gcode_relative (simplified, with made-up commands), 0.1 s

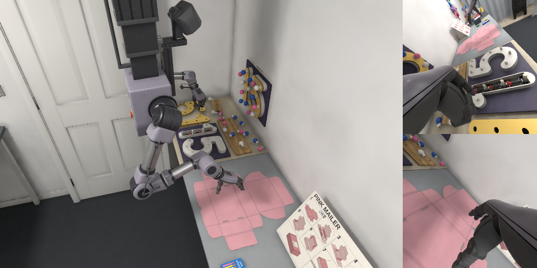R 295 -303 964, 1 -11 -99, 100 8 0, 96, tips 15 -12 123, 26 105 124, 5 106 125, -16 106 122, -40 102 103. L 373 437 967, 0 0 -100, -32 95 0, 0, tips 20 -42 99, 22 -63 129, 5 -44 88, -11 -40 66, -27 -37 59. Base. Camera -111 -1155 2082, 23 74 -63, 95 -31 -2

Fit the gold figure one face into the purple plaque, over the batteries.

T2 G91 G1 X0.0 Y0.0 Z0.0 A0.0 B0.0 C0.0 S87.3
T2 M100 (thumb) 0.1 12.8 -2.3
T2 M100 (index) 1.0 -6.8 -2.4
T2 M100 (middle) 0.0 -19.9 2.0
